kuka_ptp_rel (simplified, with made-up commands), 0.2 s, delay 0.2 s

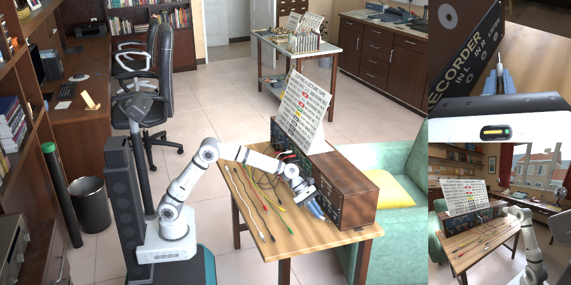R joints 13 29 83 -48 37 70, 733 -256 767, 46 -57 -68, -78 -63 0, 12. Torso joints 124. Camera 257 -1567 1862, 3 88 -47, 100 -7 -7

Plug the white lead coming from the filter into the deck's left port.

PTP_REL {A1 0.31, A2 -3.84, A3 1.57, A4 3.43, A5 1.04, A6 -4.71}
GRIP(0.5)
